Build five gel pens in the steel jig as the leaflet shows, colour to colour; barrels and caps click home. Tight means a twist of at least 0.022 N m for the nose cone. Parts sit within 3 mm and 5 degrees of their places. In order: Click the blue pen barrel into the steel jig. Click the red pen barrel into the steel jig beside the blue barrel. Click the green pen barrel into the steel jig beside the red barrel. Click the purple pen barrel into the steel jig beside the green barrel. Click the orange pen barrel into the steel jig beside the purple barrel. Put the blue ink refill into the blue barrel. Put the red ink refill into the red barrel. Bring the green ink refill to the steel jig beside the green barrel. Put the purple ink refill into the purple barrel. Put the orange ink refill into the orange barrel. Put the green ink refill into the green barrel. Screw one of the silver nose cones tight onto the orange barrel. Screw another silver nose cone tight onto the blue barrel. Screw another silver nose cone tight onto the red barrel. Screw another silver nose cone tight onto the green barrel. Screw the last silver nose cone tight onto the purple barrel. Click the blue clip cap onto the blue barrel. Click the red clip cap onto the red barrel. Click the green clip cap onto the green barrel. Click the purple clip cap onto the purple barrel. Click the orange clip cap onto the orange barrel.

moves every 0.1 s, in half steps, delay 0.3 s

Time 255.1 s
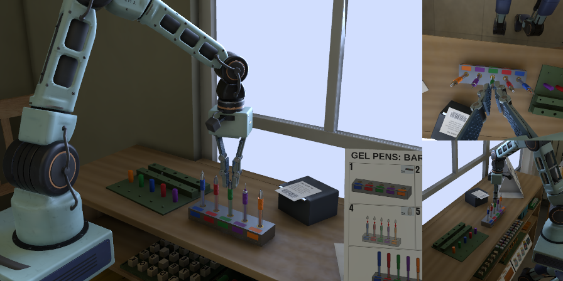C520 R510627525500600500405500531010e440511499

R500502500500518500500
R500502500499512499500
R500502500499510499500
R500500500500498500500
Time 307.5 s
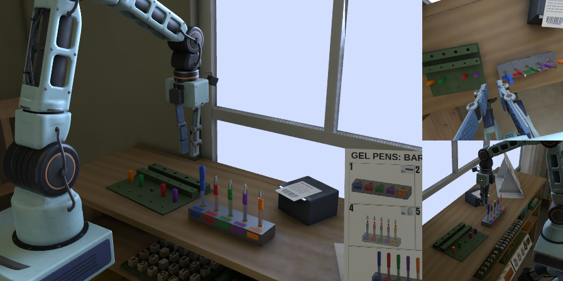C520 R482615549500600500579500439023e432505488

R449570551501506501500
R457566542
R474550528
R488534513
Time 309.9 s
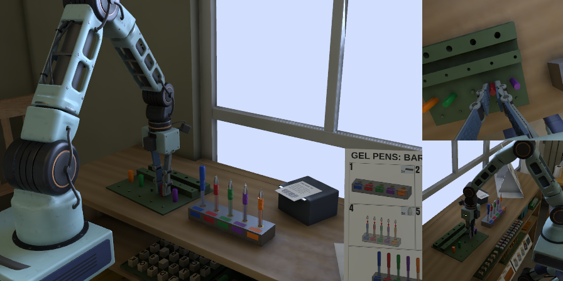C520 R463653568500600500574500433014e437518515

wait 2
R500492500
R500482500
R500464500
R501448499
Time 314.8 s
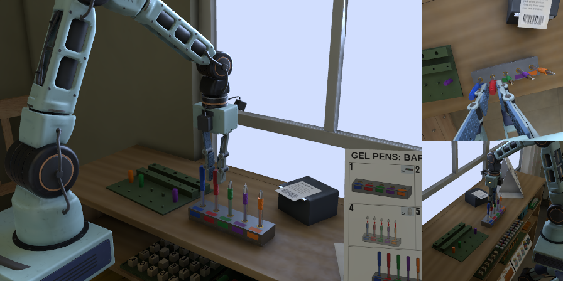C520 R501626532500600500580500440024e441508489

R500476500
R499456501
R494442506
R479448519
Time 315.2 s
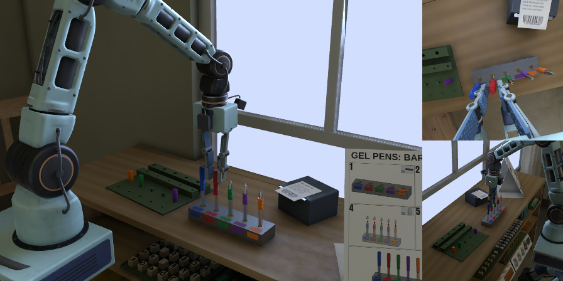C520 R501625532500600500580500441023e440507489

R461462535
R443480554500502500500
R431496564500504500500
R425512570
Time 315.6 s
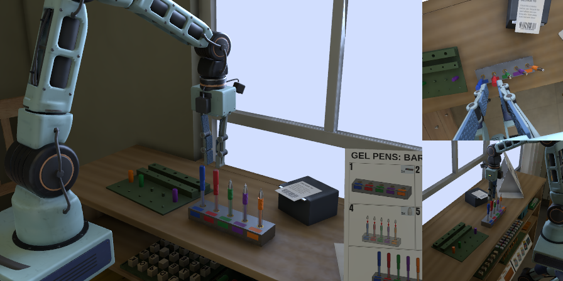C520 R499614533500600500580500441023e436506485

R427524568500504500500
R430534566
R430542566501504501500
R431546564501506501500
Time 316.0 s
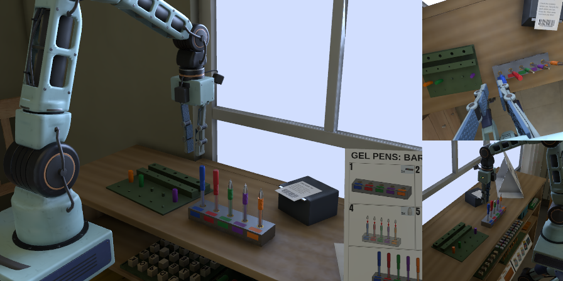C520 R485613547501600500579500439023e432505487

R432546563e491516550
R434544564501504501500
R432544563501504501500
R432546565501504501500
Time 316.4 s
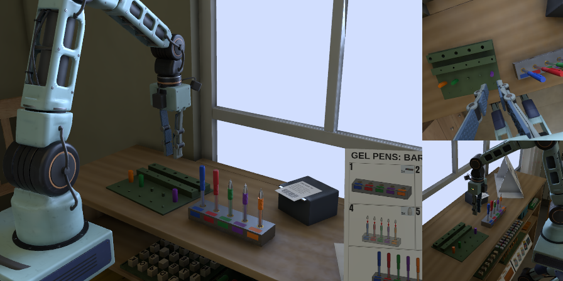C520 R470621561501600500577499436023e432507495

R432546563
R441546557501502499500
R452546545
R470538529
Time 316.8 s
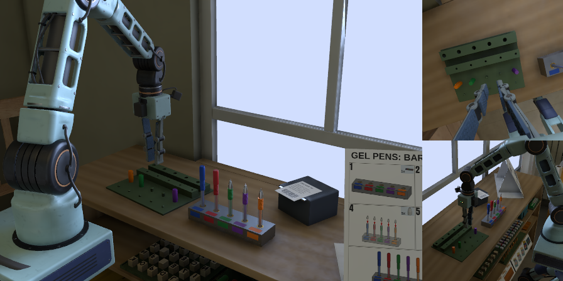C520 R455631574500600500575500434023e429512507

R483526515501500501500
R494512506
R499504501
hold
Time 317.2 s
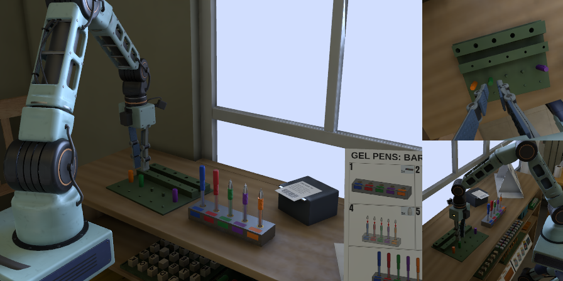C520 R445641584501600499574499433023e427518517

hold
R501510499
R501524499
R501540499
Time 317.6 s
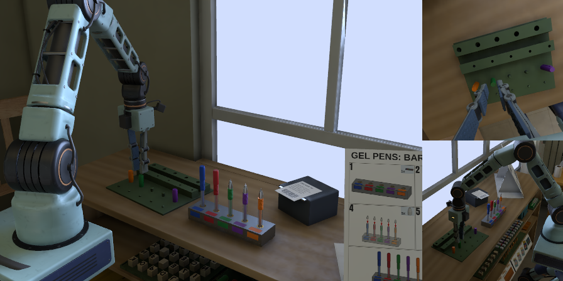C520 R444642585500600500574500433023e427518518

R501546501
R500540500
R500524500
R500510500
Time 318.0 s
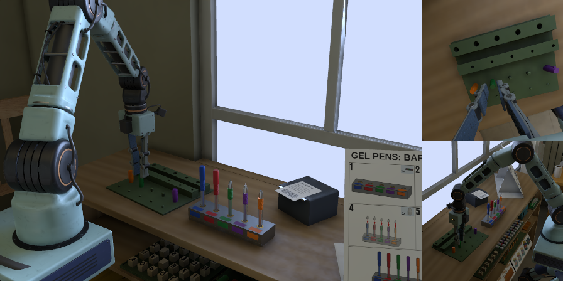C520 R444647585500600500574500433023e428520520

hold
hold
R500500500500500500476
hold
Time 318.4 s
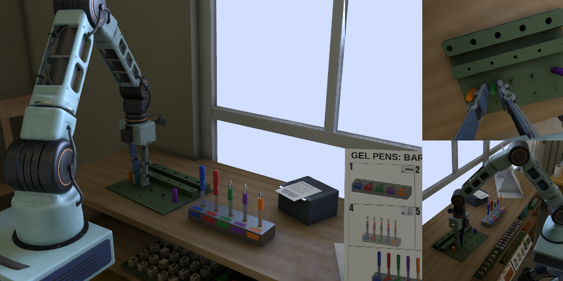C520 R444653585500600500574500433023e429523523

hold
hold
hold
hold
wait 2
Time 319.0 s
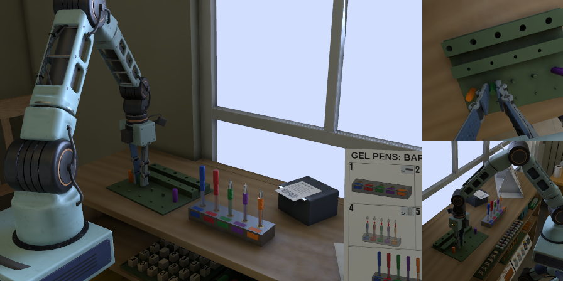C520 R444653585500600500574500433014e429523523

hold
hold
R500492500
R501482499
R508466491
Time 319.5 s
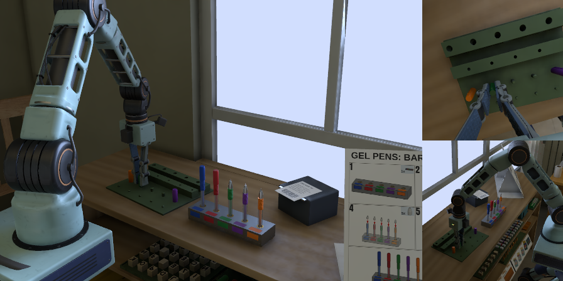C520 R444653585500600500574500433013e429523523

R519452483
R537442466
R554438452
R562440443
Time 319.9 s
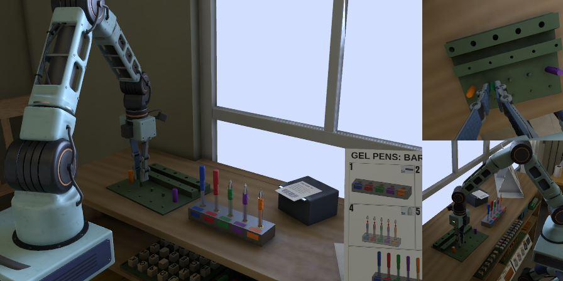C520 R445648584500600500575500433013e428521520

R564444442
R565446440497498500500
R565446440
R565446440500496500500
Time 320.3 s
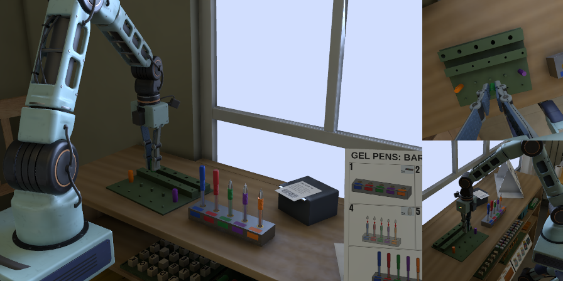C520 R457635573500600501575500433013e431513509

R565444440500494500500
R566446439
R568450440499496499500
R570458437499494499500
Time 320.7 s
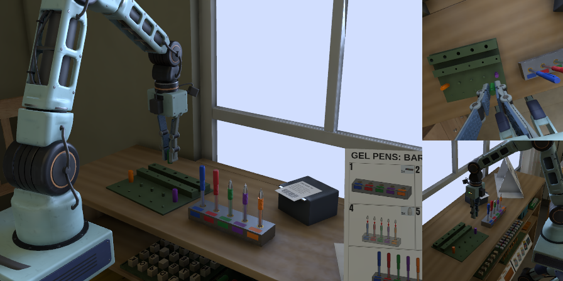C520 R471623560500600501576501435013e432508497

R572468433497494500500
R575482433
R577492430499496499500
R577502430
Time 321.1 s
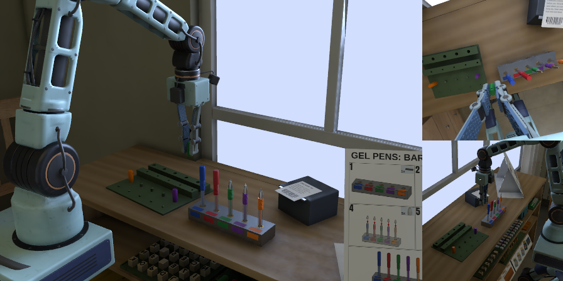C520 R486613547500600501579501438013e432505488

R573508432499498499500
R559520446
R541528462
R521532481
